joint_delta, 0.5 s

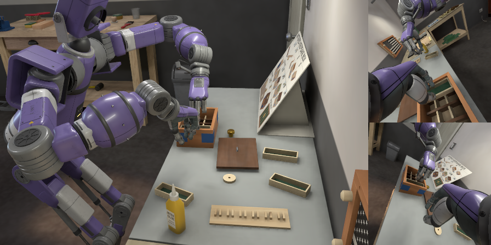R joints 96 67 -60 116 99 -60 -19, 470 -163 992, 6 11 -99, 44 89 12, 16, tips 15 33 124, 24 63 125, 7 64 125, -10 41 66. L joints 126 47 -102 109 112 -45 -30, 464 43 957, 0 -7 -100, -13 99 -7, 14, tips 15 -32 125, 24 -61 125, 7 -61 125, -10 -40 66. Torso joints 398. Base. Camera 688 -1031 1507, -22 86 -46, 98 21 -6

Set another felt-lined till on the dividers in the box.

R395575502407593496242498t500499500i500498500m500497500r500500500 L501500503498503495500501t500500500i500500500m500500500r500500500 B500500500
